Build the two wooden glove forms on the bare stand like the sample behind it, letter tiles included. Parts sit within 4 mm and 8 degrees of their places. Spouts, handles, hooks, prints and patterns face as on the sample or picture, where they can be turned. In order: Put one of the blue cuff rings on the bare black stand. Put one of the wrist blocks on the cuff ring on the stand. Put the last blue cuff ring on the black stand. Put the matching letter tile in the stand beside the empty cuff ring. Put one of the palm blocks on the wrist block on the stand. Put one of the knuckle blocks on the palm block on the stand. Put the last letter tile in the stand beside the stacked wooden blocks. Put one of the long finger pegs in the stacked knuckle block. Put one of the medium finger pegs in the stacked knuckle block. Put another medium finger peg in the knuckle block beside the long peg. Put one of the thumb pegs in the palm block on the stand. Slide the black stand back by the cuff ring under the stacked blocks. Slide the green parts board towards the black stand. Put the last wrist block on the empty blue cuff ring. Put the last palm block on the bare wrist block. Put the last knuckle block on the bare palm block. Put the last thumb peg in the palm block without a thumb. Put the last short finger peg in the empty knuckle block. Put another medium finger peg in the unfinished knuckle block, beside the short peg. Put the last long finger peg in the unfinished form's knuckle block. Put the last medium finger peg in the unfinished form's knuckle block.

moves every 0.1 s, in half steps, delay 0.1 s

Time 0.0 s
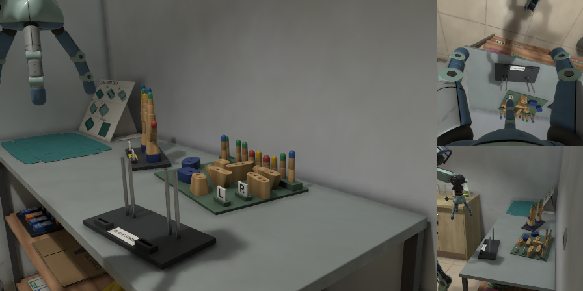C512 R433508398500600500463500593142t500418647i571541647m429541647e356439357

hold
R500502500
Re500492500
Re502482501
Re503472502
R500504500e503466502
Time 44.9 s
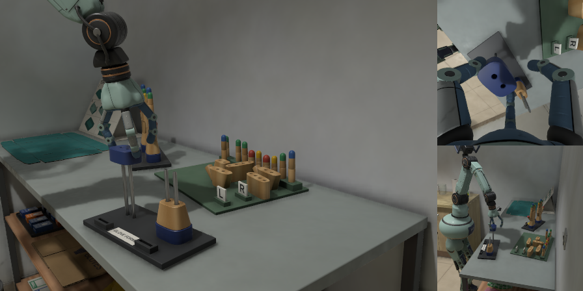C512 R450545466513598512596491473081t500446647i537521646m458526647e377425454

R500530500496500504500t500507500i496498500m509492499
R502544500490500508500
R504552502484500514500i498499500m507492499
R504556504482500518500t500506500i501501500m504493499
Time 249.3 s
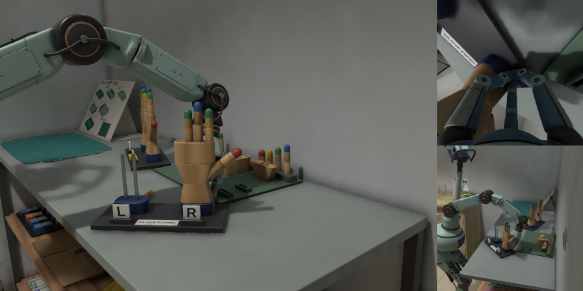C512 R488581475491589455594522526000t500499644i506506647m496508646e426487461

R503502446496512500500t500523483
R501502448498512500500
R501502448498512502500
R499502450496510502500
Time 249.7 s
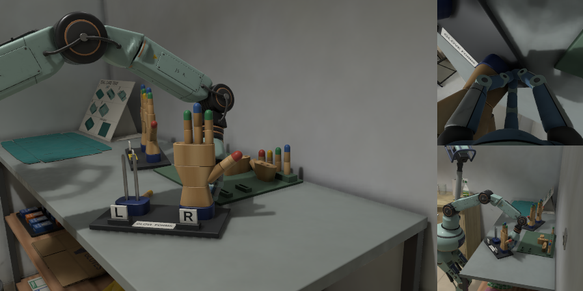C512 R488581469488589456596522517000t500500644i506506648m497508646e427487458

R499502456496508502500
hold
R497502470
hold
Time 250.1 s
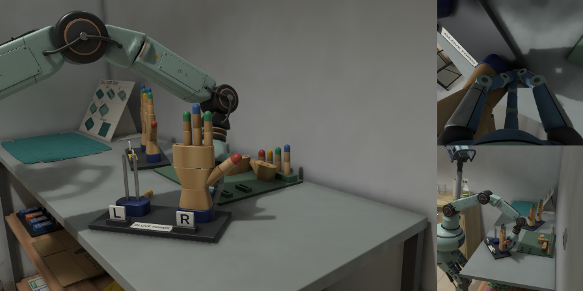C512 R489581465485589457597522512000t500500644i506506648m497508646e428487456

Rt500523484
hold
R498502482498500500500
R498502484t500523483
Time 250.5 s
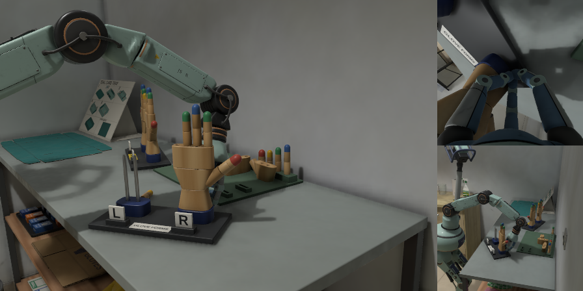C512 R489581464485589457597523512000t500500644i506506648m496508647e428487456

hold
hold
hold
hold
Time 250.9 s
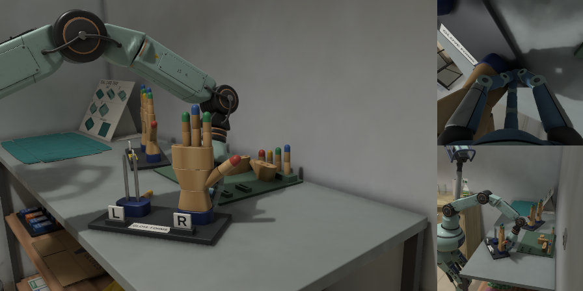C512 R488581463485589456597522511000t500499644i506506648m496508647e428486456

hold
hold
R498502484500504500500
R496502476500508500500
R495502468498510502500
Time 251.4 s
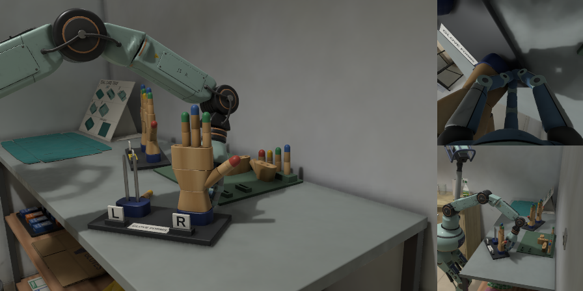C512 R488581462484589457597522510000t500500644i506506648m496508647e428486455

R495502460498512502500
R493502454498512500500
R491502448498512500500
R491502448498512502500
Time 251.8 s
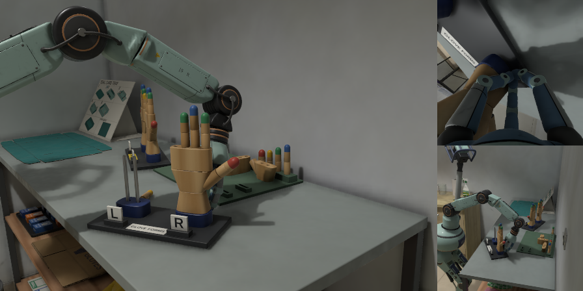C512 R488581459481589459598522502000t500500644i506507648m497509647e429485453

R489502448498512502500
R489502448496512502500
R487502450496512502500
R487502452498512502500
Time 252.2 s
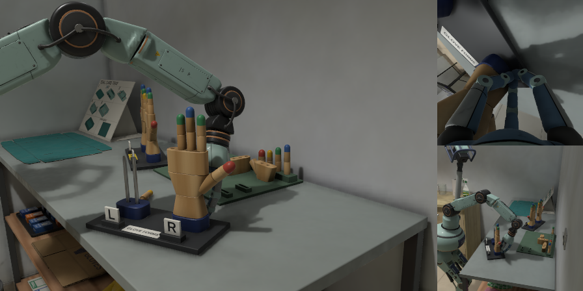C512 R487581453477589460597522493000t500501644i506507648m497509647e430484450

R485502452498512502500
R483502450498512502500
R483502452498512504500
R489502466498508504500
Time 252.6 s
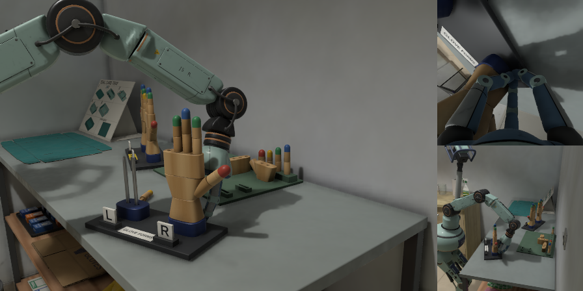C512 R486581448474589463596522484000t500501644i506507648m497509647e430482447

R498502482496504502500
R504500494
R510494504
R512482512
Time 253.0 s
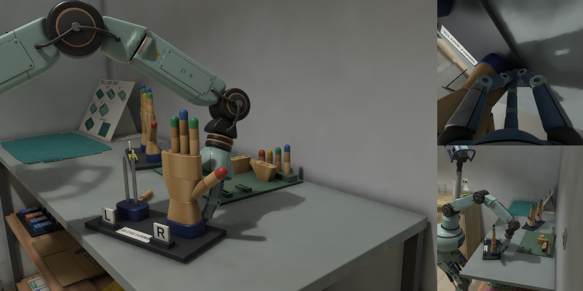C512 R486581446472588463596523481000t500499645i506506648m496508647e431484446

R510474516500500500500
R508474512
R506482508
R504490504
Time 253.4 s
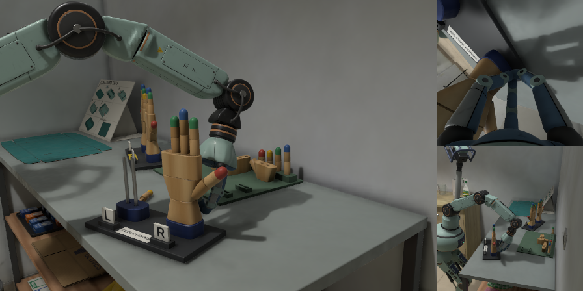C512 R489576449472588463596522481000t500499645i506506648m496508647e431484446

hold
R500500500t500519487i470481475m527479476
Rt500512492i477485483m520484484
Rt500506496i485490490m513488491
Rt500500499i494496496m504494497
Rt500500499i495497497m504495498
hold
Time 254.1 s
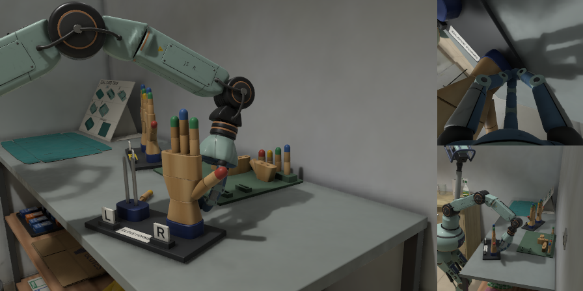C512 R489575449472588463596523481000t500495646i507505648m495506647e431484447

R500500502t500501499m504497498
R502500514502502496500t500495500i500501499m498500499
R506500528506506492500t500482501i512508500m487507500
R509500550510508488500t500475501i519512500m479511500
R513500570514512484500t500479500i518511500m481511500
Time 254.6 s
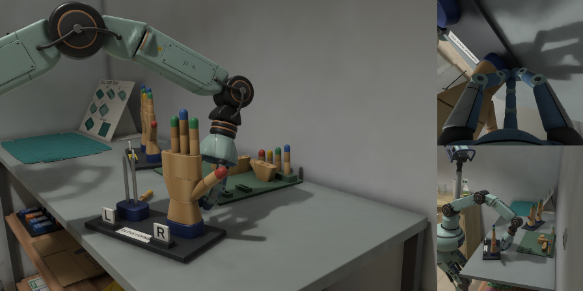C512 R490575452474590465596520479005t500489646i509506647m492507647e431484447

R516500588518516480500m487506499
R518502598522518478500i505503499m495502499
R520502604524518476500t500499500i502500499
R520500602524520478500t500501500
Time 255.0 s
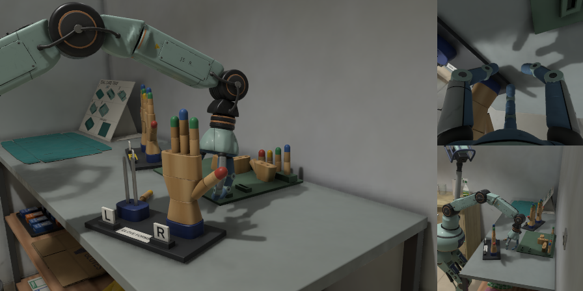C512 R493576471484596479595509471046t500468646i526516647m474516647e429484452

R518500596522518480500i500499500
R517504586520516482500m500499500
R511514560516510488500t500501500
R507526532510506492500
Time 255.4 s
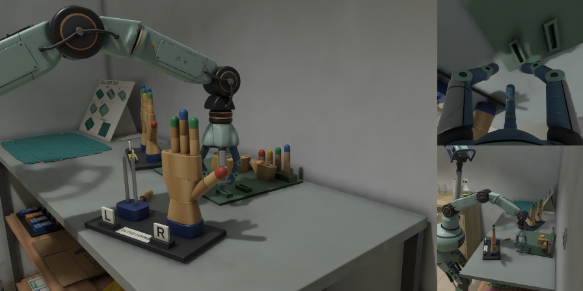C512 R498576492497600495591500459046t500469646i527516647m474516647e427485457

R502532512
R500532502
R500526500
R502518500
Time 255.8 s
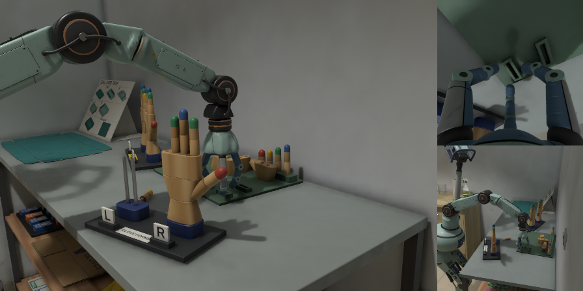C512 R499582497501600499590499456045t500470646i527515647m474515647e427487458

R500510500
hold
hold
Rt500504501i495497500m504497500
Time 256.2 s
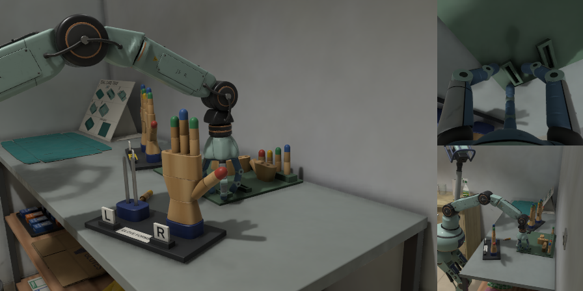C512 R499585497501600500590499456045t500470646i526515647m474515647e428488458

hold
Rt500504500i495497500m504498500
Rt500506500i495497500m504498500
Rt500506500i495497500m504498500
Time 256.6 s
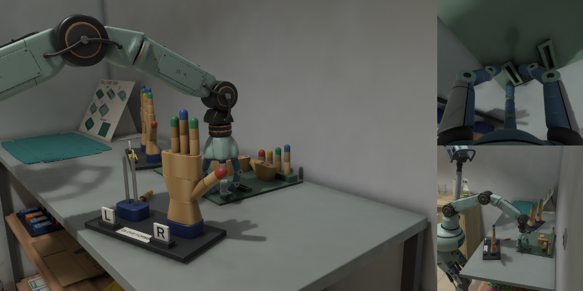C512 R499585497501600500590499456036t500474647i522513647m477513647e428488458

Ri495497500m504498500
Rt500505500i495497500m504498500
Rt500506499i499499499m504497500
Rt500507499m501500500
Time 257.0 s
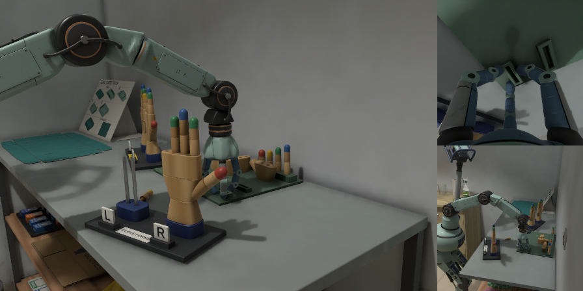C512 R499585497501600500590499456028t500479647i519511648m481511647e428488458

Rt500507499
Rt500507499
Rt500507499
Rt500508499
Rt500508499
Rt500509498
Rt500510498
Rt500511498
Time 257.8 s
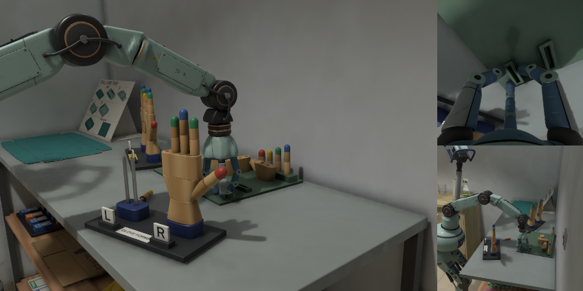C512 R498584497500600500590499456025t500484649i520512647m482511647e427488458

hold
Rt500512494i492494496m507495497
Rt500522487i478486488m520488489
Rt500531479i467480477m531482478
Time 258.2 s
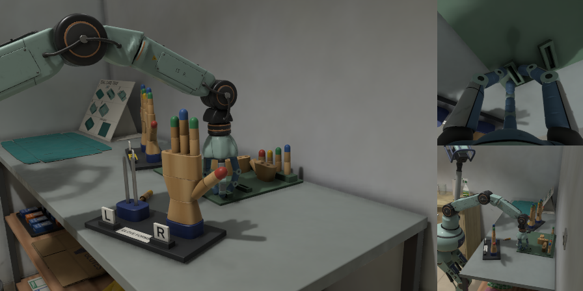C512 R498584497500600500590500457020t500487649i520513647m485509646e427488458

Rt500531478i465478474m528484478
Rm521491484
hold
Rt500527481
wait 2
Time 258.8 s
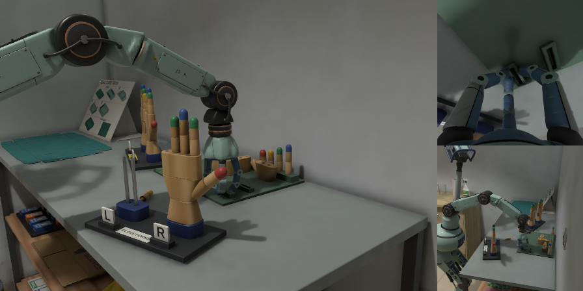C512 R499585497501600500590499457010t500491647i519515647m494500640e428488458

R500500490
R496500482
R494500476
R494500474
R496500474
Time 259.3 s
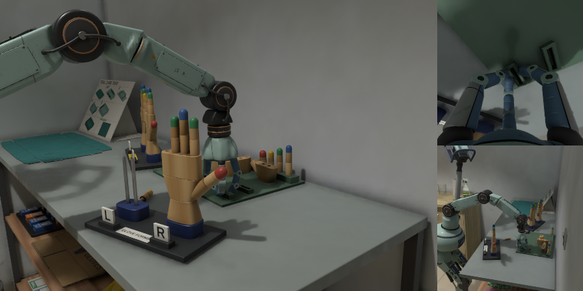C512 R498585494501600500590499457010t500491647i519515647m494500640e427486457

R496500476
R494500474
R494500474
R494500476
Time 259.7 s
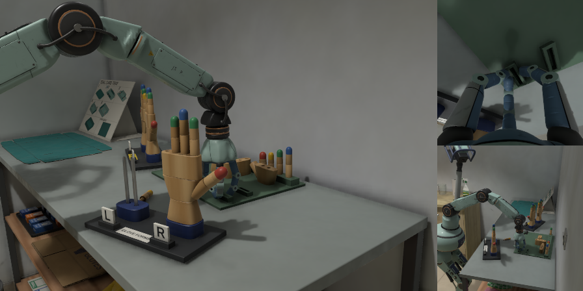C512 R497585489501600500590499457010t500491647i519515647m494500640e426482455

R494500476
R494500474
R496500474
R496500476
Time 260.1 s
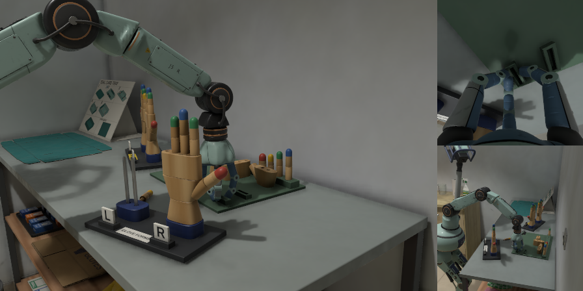C512 R496585485501600500590499457010t500491646i519515647m494500640e426480453

R496500482
R496500488
hold
hold
